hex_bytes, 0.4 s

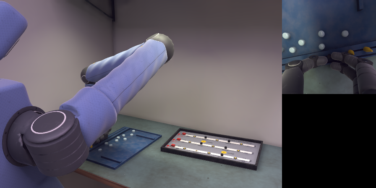R -242 614 1367, 1 100 -1, -76 0 -65, 8, tips 0 -16 159, 15 15 160, -15 15 160. Base. Camera 635, -1 26 97, 100 3 0

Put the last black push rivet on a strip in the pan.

800800800800800800FEA8007E380480080E7F98007C2801800800800
